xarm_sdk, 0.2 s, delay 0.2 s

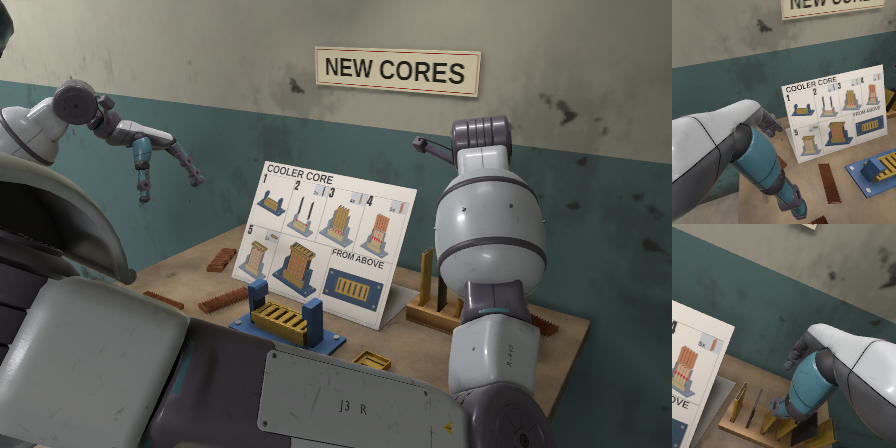R 877 -265 221, 10 21 -97, 99 -2 10, 35, tips 22 20 153, 22 96 154, 9 54 93. L 662 334 255, 0 -42 -91, -100 0 -1, 119, tips 21 14 152, 30 -130 154, 6 -130 154. Base. Camera -34 -603 612, 76 53 -38, 57 -82 -1
right.set_servo_cartesian([877.2, -265.1, 220.5, 174.0, -12.2, 90.3])
right.set_gripper_position(250)
right.move_thumb(21.5, 19.5, 153.1)
right.move_index(21.6, 95.7, 154.2)
right.move_middle(8.7, 54.1, 93.0)
left.set_servo_cartesian([662.3, 334.4, 254.9, -179.7, -24.9, -90.4])
left.set_gripper_position(850)
left.move_thumb(21.4, 13.5, 151.9)
left.move_index(29.9, -129.6, 153.6)
left.move_middle(5.8, -130.1, 154.5)
base.move(0.0, 0.0, 0.0)

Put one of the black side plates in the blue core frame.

right.set_servo_cartesian([874.9, -250.6, 191.7, 179.5, -18.5, 87.9])
right.move_thumb(21.7, 19.2, 153.0)
right.move_index(21.5, 95.7, 154.3)
right.move_middle(8.9, 54.1, 92.5)
left.set_servo_cartesian([663.1, 334.4, 254.2, -179.8, -24.9, -90.4])
left.move_thumb(21.3, 13.5, 151.9)
left.move_index(29.9, -129.5, 153.6)
base.move(0.1, 0.0, 0.0)
